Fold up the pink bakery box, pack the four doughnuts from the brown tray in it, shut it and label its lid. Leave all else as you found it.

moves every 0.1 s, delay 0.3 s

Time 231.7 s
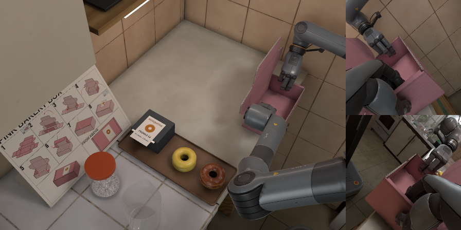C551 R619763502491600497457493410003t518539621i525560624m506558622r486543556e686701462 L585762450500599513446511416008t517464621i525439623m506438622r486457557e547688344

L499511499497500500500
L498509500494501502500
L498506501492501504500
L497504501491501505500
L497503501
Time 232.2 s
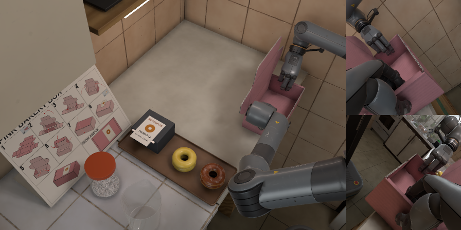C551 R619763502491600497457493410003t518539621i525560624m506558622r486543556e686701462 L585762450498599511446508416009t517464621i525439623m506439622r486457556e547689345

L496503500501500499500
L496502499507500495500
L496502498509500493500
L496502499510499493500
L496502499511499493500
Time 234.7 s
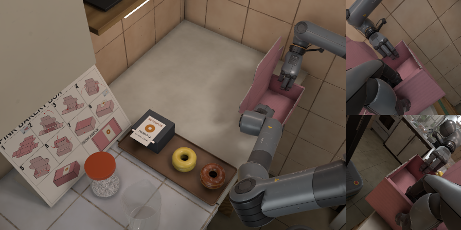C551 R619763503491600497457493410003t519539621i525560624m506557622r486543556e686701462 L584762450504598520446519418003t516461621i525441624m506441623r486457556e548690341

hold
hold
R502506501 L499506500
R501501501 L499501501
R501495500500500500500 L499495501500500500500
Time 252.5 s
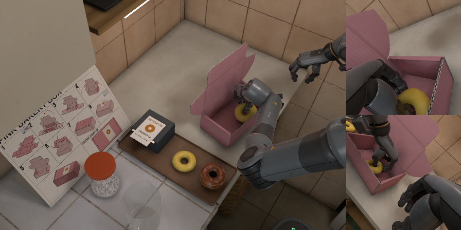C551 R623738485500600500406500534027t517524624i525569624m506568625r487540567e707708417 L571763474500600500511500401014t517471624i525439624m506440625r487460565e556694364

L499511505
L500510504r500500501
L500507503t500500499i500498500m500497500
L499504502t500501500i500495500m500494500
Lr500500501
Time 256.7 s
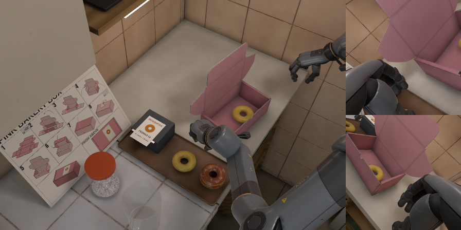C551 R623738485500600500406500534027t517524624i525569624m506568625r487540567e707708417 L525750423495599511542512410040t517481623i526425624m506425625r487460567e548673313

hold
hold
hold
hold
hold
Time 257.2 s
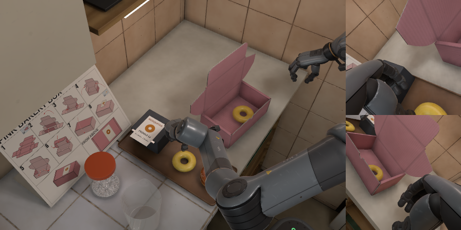C551 R622738486500600500406500534027t517524624i525569624m506568625r487540567e707708417 L508753425501600500542500409040t517481623i526425624m506425625r487460567e537664324

L499517501
L500532500499500501500t500499500
L502536499i500501500m500501500
L502531499t500498500i500502500m500502500e508519508
L502525498i500500501m500501500r500500499e507515507
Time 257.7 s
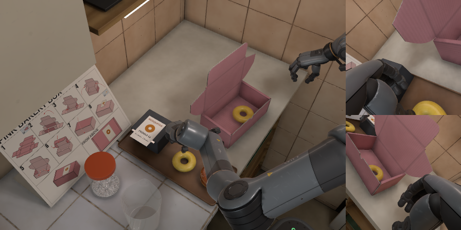C551 R623738485500600500406500534027t517524624i525569624m506568625r487540567e707708417 L508757424501600500542499409040t517481623i526425624m506425625r487460567e538666325

L501518499i500499500e506512505
L500510500i500501500m500501500e504507502
Lr500500501e501503501
L500500500r500500501
hold
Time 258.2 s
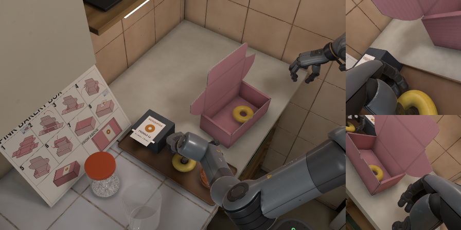C551 R623738485500600500406500534027t517524624i525569624m506568625r487540567e707708417 L509771424500600499542499409037t517480623i526425625m506426625r487460566e542676329

hold
L500502500
L500504500
L500500500
hold
hold
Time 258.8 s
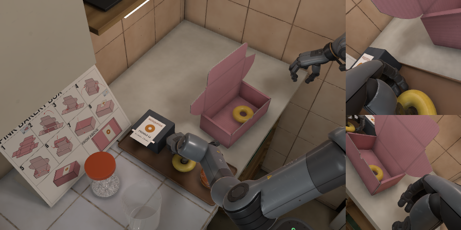C551 R623738485500600500406500534027t517524624i525569624m506568625r487540567e707708417 L509771424500600499542500409036t517480623i526427625m506427624r487460567e542677330

hold
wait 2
L500499500i500501500m500501500
L500498500t500499500r500500499
hold
L500499500
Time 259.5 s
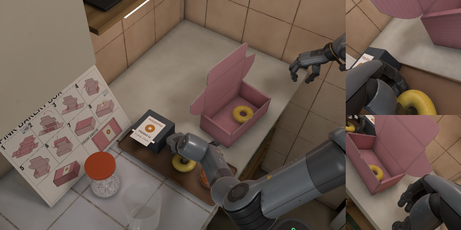C551 R623738485500600500406500534027t517524624i525569624m506568625r487540567e707708417 L509771424500600499542499409036t517480623i526427625m506427624r487460567e542677330

Lt500496500i500504500m500505500r500500501
Lt500490500r500500501
Lt500493500i500505500m500505500
Li500505500m500505500
Lt500496500i500505500
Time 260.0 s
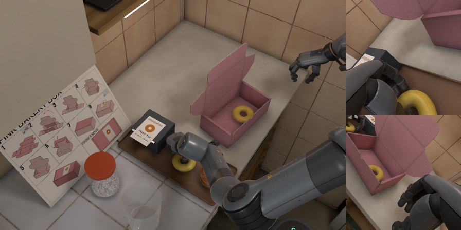C551 R623738485500600500406500534027t517524624i525569624m506568625r487540567e707708417 L509771424500600499542499409030t517477623i526430625m506431624r487460567e542677329

Lt500499500i500501500m500501500
Lt500498500r500500499
Lt500498500i500501500m500501500
Lr500500498
hold
Lt500497499m500502499
hold
L500499500
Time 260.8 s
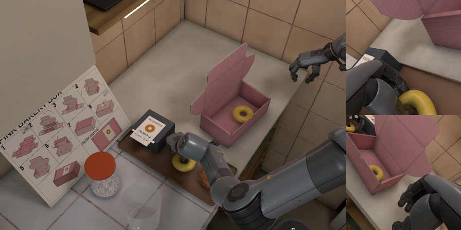C551 R623738485500600500406500534027t517524624i525569624m506568625r487540567e707708417 L509771424500600499542499409019t517471624i525435625m506436625r487460566e542677329

L500493500i500501500
L500485500m500501500
L500475500
L500467499
L500462500
L501461500
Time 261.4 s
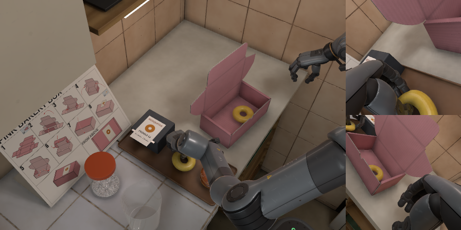C551 R623738485500600500406500534027t517524624i525569624m506568625r487540567e707708417 L509766424500600499542499409017t517470623i525435625m506437624r487460565e541675328

L506462500501500499500
L513464499502502498500
L526469499504504498500
L538473501506506497500
L545477504507507496500
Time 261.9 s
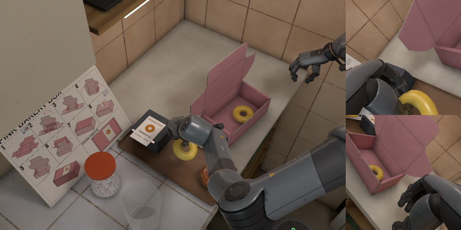C551 R623738485500600500406500534027t517524624i525569624m506568625r487540567e707708417 L510746424500600500542500409017t517470623i525436625m506437624r487460565e537662322

L545479507507507497500
L544481513507508497500
L544484519506508497500e500506504
L541489527504508498500
L538493533503507500500
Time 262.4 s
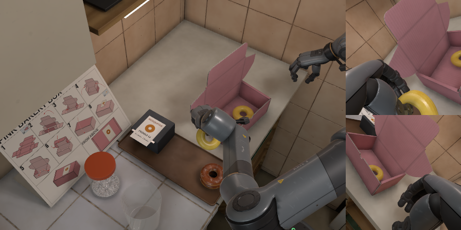C551 R623738485500600500406500534027t517524624i525569624m506568625r487540567e707708417 L532733426505599511531509405017t516470623i525436625m506437624r487460565e539656314

L535499538501507501500
L532503540499506501500
L529506543497505502500
L527509544496504503500
L526511544495503504500e503522554
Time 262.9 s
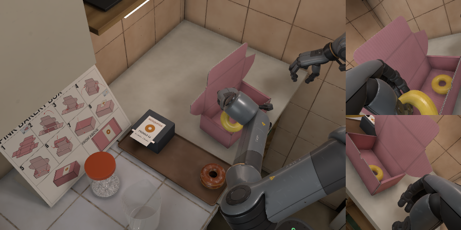C551 R623738485500600500406500534027t517524624i525569624m506568625r487540567e707708417 L552729443508598516518514403017t516470623i525436625m506437624r487460565e539665322

L526512544494502504500
L526512543493502504500
L525512539493502504500
L516507524496501503500
L506502508
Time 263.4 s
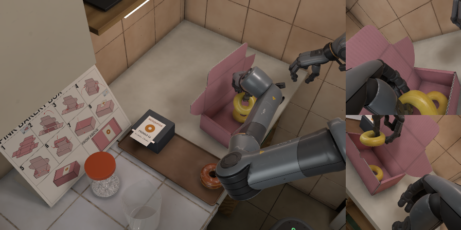C551 R623738485500600500406500534027t517524624i525569624m506568625r487540567e707708417 L565734463504600507512507401017t516470623i525436625m506437624r487460565e540679350

hold
hold
hold
hold
hold
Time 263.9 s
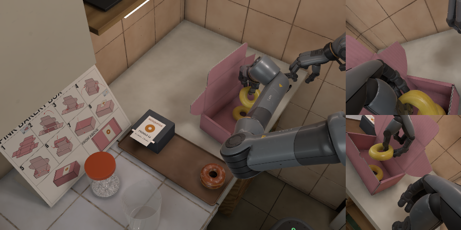C551 R623738485500600500406500534027t517524624i525569624m506568625r487540567e707708417 L572738474500600501511501401017t516470623i525436625m506437624r487460565e544682365

hold
hold
hold
hold
L498519501499500500500
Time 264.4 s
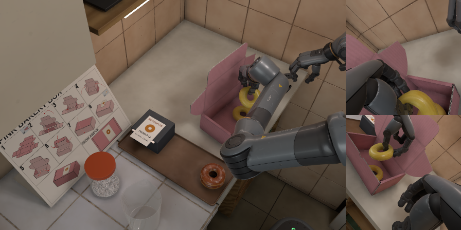C551 R623738486500600500406500534027t517524624i525569624m506568625r487540567e707708417 L572738474500600501511501401017t516470623i525436625m506437624r487460565e544682365

L497537503
L498541502
L499534501e510509504
L500528501
L499522502
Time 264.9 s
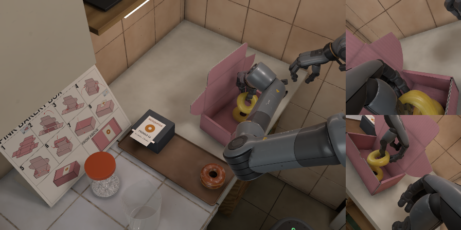C551 R623738485500600500406500534027t517524624i525569624m506568625r487540567e707708417 L571748475500600500511500401017t516470623i525436625m506437624r487460565e546684365

L500519505
L499515508
L499513508
L499512506
L500510504
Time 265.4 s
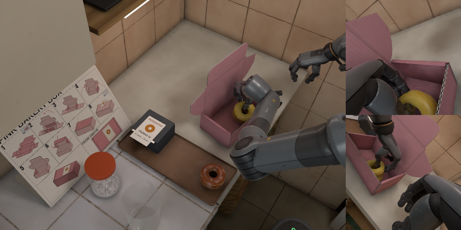C551 R623738485500600500406500534027t517524624i525569624m506568625r487540567e707708417 L571761476500600500511500401017t516470623i525436625m506437624r487460565e551689368

L500506502t500501500i500499500m500498500r500500501
L500503501t500503500i500498500m500497500r500500502
Lm500497500
Lt501502500
Lt501503500i500498500m500498500
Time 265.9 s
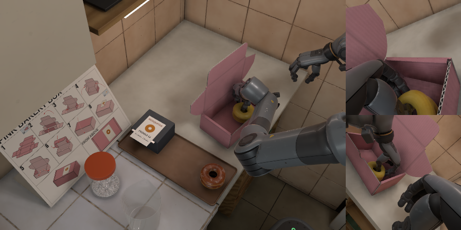C551 R623738485500600500406500534027t517524624i525569624m506568625r487540567e707708417 L571766479500600500511500401018t516470623i525435625m506436624r487460565e555690371

Lt501504500i500498500m500498500
Lt500503500i500498500m500498500
Lt500501500
Lt500501500i500497500m500497500
hold
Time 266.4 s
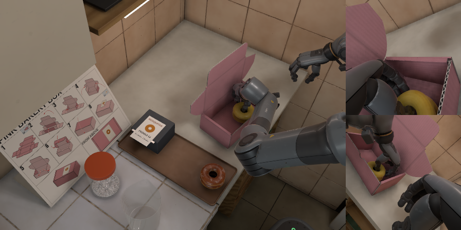C551 R623738485500600500406500534027t517524624i525569624m506568625r487540567e707708417 L571766479500600500511500401026t517475623i525432625m506432624r487460567e555690371

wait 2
L500499499t500502500i500499500m500499500
L500494499
L500487500i500498500m500498500
L499478500t500501500m500499500
L500469499t500502500i500498500m500498500
L501459495t500503500i500497500m500497500e482485494
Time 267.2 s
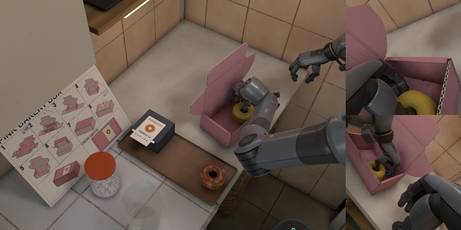C551 R623738485500600500406500534027t517524624i525569624m506568625r487540567e707708417 L571765479500600500511500401032t517478623i526429625m506429625r487460567e555690371

L501454493t500503500
L500469495
L500488498
hold
hold
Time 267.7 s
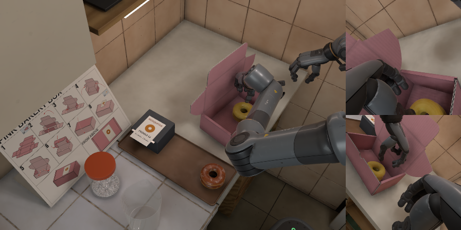C551 R623738485500600500406500534027t517524624i525569624m506568625r487540567e707708417 L571747477500600500511500401038t517480623i526425625m506425625r487460567e547684368

hold
hold
L501501499
hold
hold
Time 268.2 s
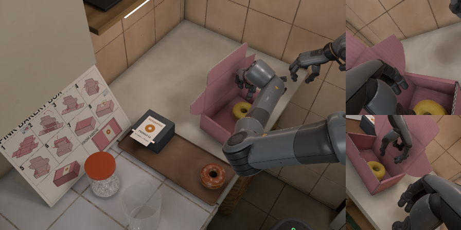C551 R623738486500600500406500534027t517524624i525569624m506568625r487540567e707708417 L571744477500600500511500401040t517481623i526425625m506425625r487460567e546683367

hold
L489498481500499505500
L478497462500499508500
L473497453501498508500
L473498453501497507500
L474499454501496505500e491487455
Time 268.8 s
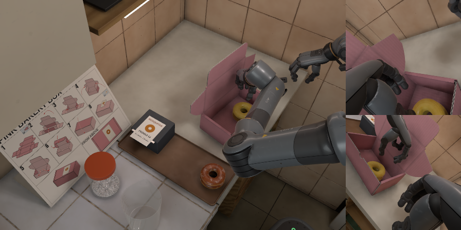C551 R623738486500600500406500534027t517524624i525569624m506568625r487540567e707708417 L569744474497600500511500401040t517481623i526425625m506425625r487460567e545683365

L475501455501496503500
L475502455500495501500
L474503455500494500500
L474504454500493499500
L474505453501492497500
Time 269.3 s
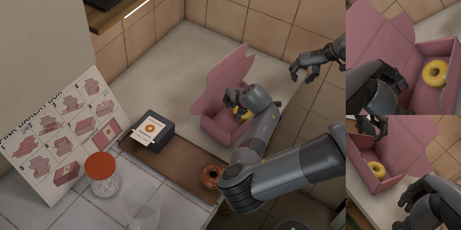C551 R623738485500600500406500534027t517524624i525569624m506568625r487540567e707708417 L555743449486599502517504401040t517481623i526425625m506425625r487460567e540678340

L475505453501491496500e503472464
L476506454500490495500e504471468
L477506454499490493500
L479507456499490492500
L486504473500493495500
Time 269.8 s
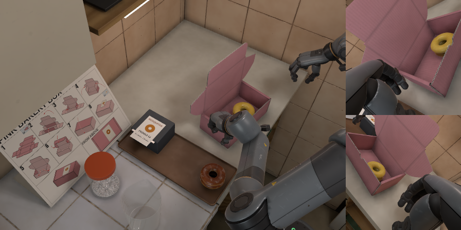C551 R623738485500600500406500534027t517524624i525569624m506568625r487540567e707708417 L541745424490599501530504405040t517481623i526425625m506425625r487460567e541666317

L495502490500497498500
hold
hold
hold
hold
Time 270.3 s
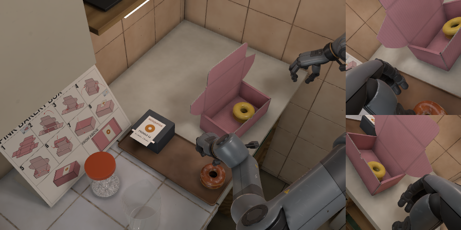C551 R623738485500600500406500534027t517524624i525569624m506568625r487540567e707708417 L533748407500600500543500409040t517481623i526425625m506425625r487460567e544655307

L500514500
L500527501
L500531501
L500528501
L501523501
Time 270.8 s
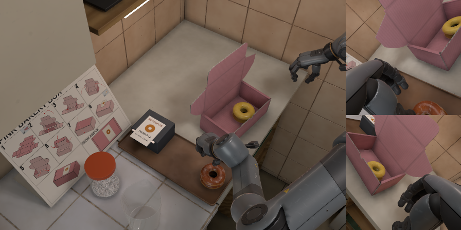C551 R623738485500600500406500534027t517524624i525569624m506568625r487540567e707708417 L533750408500600500542500409040t517481623i526425625m506425625r487460567e544657308

L501518500t500498500i500502500m500502500
L501513499m500501500r500500499
L501509498t500498500i500503500m500502500r500500499
L501505499r500500499
L500504499
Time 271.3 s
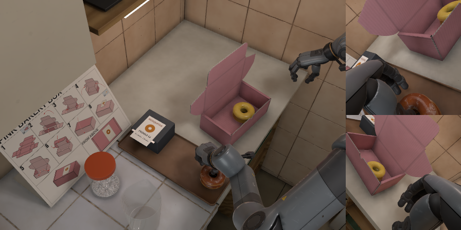C551 R623738485500600500406500534027t517524624i525569624m506568625r487540567e707708417 L533764408500600500542500409039t517481623i526425625m506425625r487460567e548669310

L500502499t500499500i500503500m500502500r500500501
Lm500501500
Lr500500499
Lt500496500i500503500m500504500r500500501
Lt500491500i499506500m500505500r500500501
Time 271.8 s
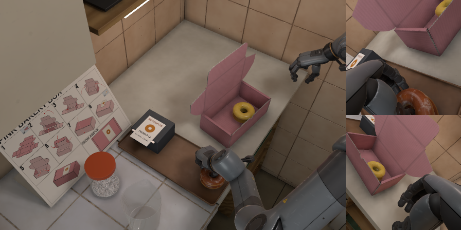C551 R623738485500600500406500534027t517524624i525569624m506568625r487540567e707708417 L533767407500600500543500410035t517479623i526428625m506427625r487460566e549671310

Lt500494500i499506500m500505500r500500501
Lt500496500m500505500
Lt500497500m500505500
Lt500501500i500503499m500501500
Lt500499500r500500499
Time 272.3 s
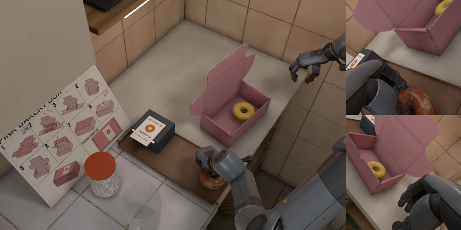C551 R623738485500600500406500534027t517524624i525569624m506568625r487540567e707708417 L533767407500600500543500410024t517474623i525434625m506432625r487460567e549671310

Li500504500m500500499r500500498
Lm500501500
Li500502500
Li500502499
L500499500t500498500m500501500
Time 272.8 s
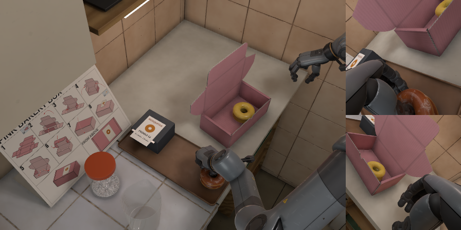C551 R623738485500600500406500534027t517524624i525569624m506568625r487540567e707708417 L533767407500600500543500410019t517472624i525438625m506435624r487460566e549671310

L500492500
L500484500
L500473500i500501500
L500464500e487469496
L500459500t500498499m500501500
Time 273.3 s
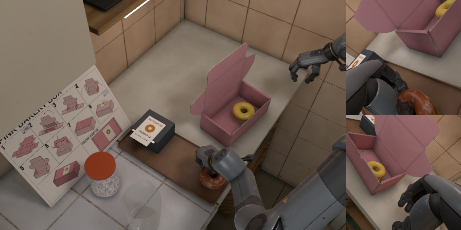C551 R623738485500600500406500534027t517524624i525569624m506568625r487540567e707708417 L533766407500600500543500409017t517472624i525440624m506436625r487460565e549670310

L500459503499501500500
L506465518498503501500
L513472535497505503500i500501500
L517476545496507504500
L518478549496508503500
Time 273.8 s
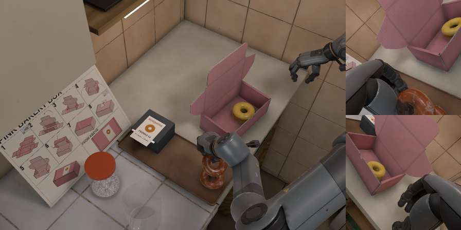C551 R623738485500600500406500534027t517524624i525569624m506568625r487540567e707708417 L533745408499600499542500409016t517471623i525440625m506437625r487460565e543655307

L520481549497509501500
L521486548499510500500
L522492548500510499500
L523500548502510497500e496517543
L525509545504510495500
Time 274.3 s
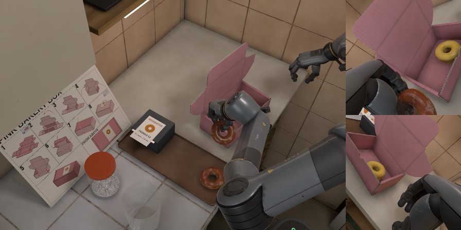C551 R623738486500600500406500534027t517524624i525569624m506568625r487540567e707708417 L543734433494600494529496404015t517471623i525440625m506437625r487460565e536661323

L524516539504510495500
L515513524503506497500
hold
hold
hold
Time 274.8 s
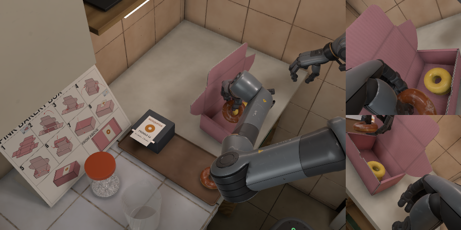C551 R623738486500600500406500534027t517524624i525569624m506568625r487540567e707708417 L556737456500600498511499401015t517471623i525441625m506437625r487460565e536671345

hold
hold
L499519502
L498537502501500500500
L497545501
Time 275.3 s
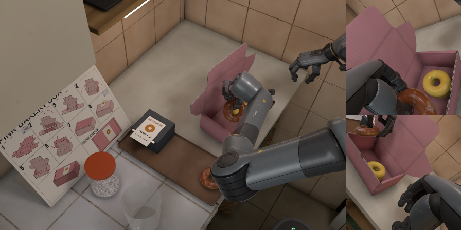C551 R623738485500600500406500534027t517524624i525569624m506568625r487540567e707708417 L556738456500600500510500401015t517471623i525441625m506437625r487460565e536673346

L496543501i500501500
L498538501
L500530501
L500523503
L500519504
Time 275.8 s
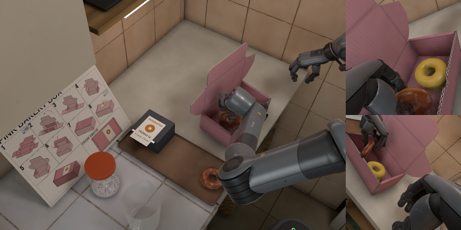C551 R623738485500600500406500534027t517524624i525569624m506568625r487540567e707708417 L554757457500600500510500401014t517470623i525441625m506437625r487460565e541681348

L499516505t500499501i500496500r500500502
L499515506
L499513506r500500501
L500511504t500503500i500496500m500498500
L500507501t499505500
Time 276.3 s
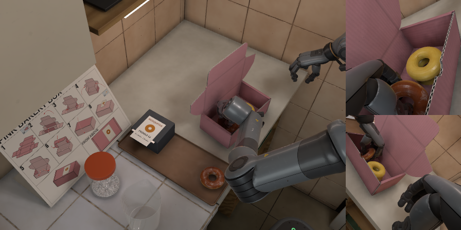C551 R623738485500600500406500534027t517524624i525569624m506568625r487540567e707708417 L554768459500600500510500401014t517469623i525440625m506437625r487460566e546687352

Lt499506500i500497500m500498500
Li500498500
Lt499508501i500497500m500497500
Lt500508501i500498500
Lt500509501i500498500m500497500
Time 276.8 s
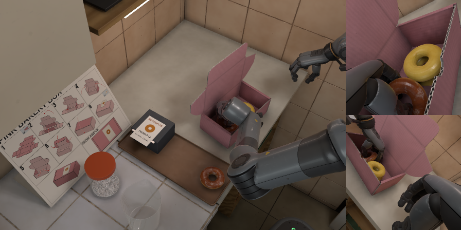C551 R623738485500600500406500534027t517524624i525569624m506568625r487540567e707708417 L554771461500600500510500401018t517470623i525434625m506435625r487460567e548688355

Lt500510501i500498500m500497500
Lt500510501
hold
Lt499510501i500498500m500498500
Lt499510501i500498500m500498500
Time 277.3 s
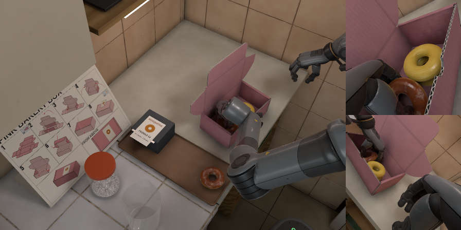C551 R623738485500600500406500534027t517524624i525569624m506568625r487540567e707708417 L554771461500600500510500401027t517475623i526431625m506431625r487460567e548689355

L500500498t499509500i500498500m500498500
L499490498e493493498
L499478498t500506500i500498500m500498500
L499465498t500501500
L500457496t501497500i500497500m500497500
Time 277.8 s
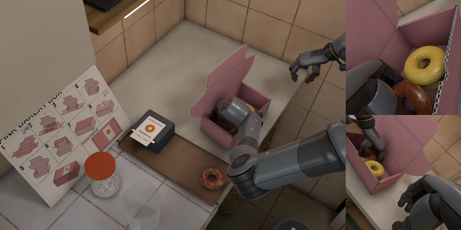C551 R623738485500600500406500534027t517524624i525569624m506568625r487540567e707708417 L554771461500600500510500401038t516483624i526428625m506428625r487460567e548688355

L500451495t501496500
L501451495t500496500
L501469497
L500490498
L499499500
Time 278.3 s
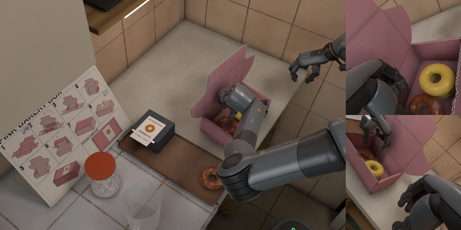C551 R623738485500600500406500534027t517524624i525569624m506568625r487540567e707708417 L554752459500600501511501401042t517484624i526425625m506425625r487460567e541680350

hold
hold
hold
L495500478503495497500
L489501457505490495500e503494451
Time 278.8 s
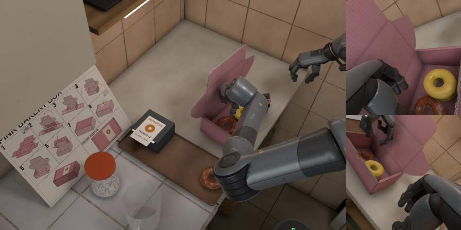C551 R623738485500600500406500534027t517524624i525569624m506568625r487540567e707708417 L554744458500600501511501401040t516482624i526425625m506425625r487460567e538676348

L484501447505488496500e505488444
L480500447503489497500e506484449
L477501450501490498500
L476503453500491499500
L476506455498492500500
